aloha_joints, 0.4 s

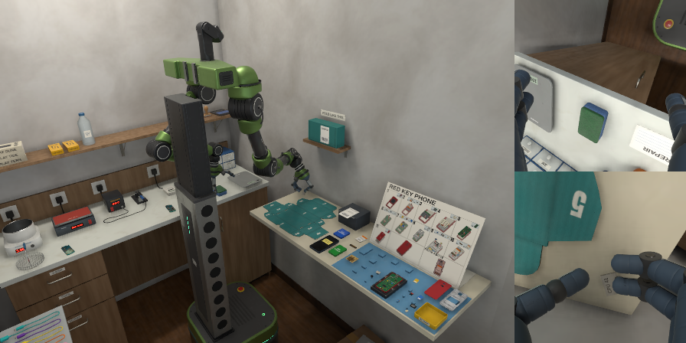R joints -29 18 66 -41 -88 -84, 540 -46 935, 0 -2 -100, -44 90 -2, 19, tips 0 -18 130, 12 18 130, -12 18 131. L joints 8 -56 137 0 -94 0, 160 233 1010, 45 6 -89, -88 -13 -45, 126, tips 0 75 145, 12 -74 147, -12 -74 147. Torso joints 831. Base. Camera -685 -1488 1931, 49 77 -41, 83 -56 -6
[0.136, -0.978, 2.392, 0.000, -1.643, 0.006, 1.00, 0.000, 0.075, 0.145, 0.012, -0.074, 0.147, -0.012, -0.074, 0.147, -0.514, 0.319, 1.154, -0.713, -1.536, -1.463, 0.15, 0.000, -0.018, 0.130, 0.012, 0.018, 0.130, -0.012, 0.018, 0.131, 0.831, 0.000, 0.000, 0.000]

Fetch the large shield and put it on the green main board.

[0.131, -0.978, 2.392, 0.001, -1.643, 0.011, 1.00, 0.000, 0.075, 0.145, 0.012, -0.074, 0.147, -0.012, -0.074, 0.147, -0.546, 0.390, 1.035, -0.716, -1.492, -1.440, 0.16, 0.000, -0.019, 0.130, 0.012, 0.018, 0.130, -0.012, 0.018, 0.131, 0.831, 0.000, 0.000, 0.000]
